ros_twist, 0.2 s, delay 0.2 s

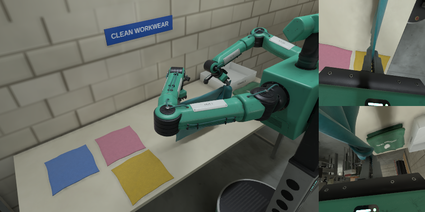R 485 -66 321, -16 -67 -73, 97 -23 -1, 5. L 477 371 329, 0 -1 -100, -100 -1 0, 3. Base. Camera -287 970 1025, 69 -43 -58, -56 -83 -5

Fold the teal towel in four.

right_twist: {linear: {x: 0.014, y: 0.001, z: -0.005}, angular: {x: 0.00, y: 0.00, z: 0.00}}
right_gripper: {position: 0.002}
left_twist: {linear: {x: 0.014, y: 0.000, z: -0.006}, angular: {x: 0.00, y: 0.00, z: 0.00}}
left_gripper: {position: 0.001}
cmd_vel: {linear: {x: 0.188, y: 0.000}, angular: {z: 0.01}}
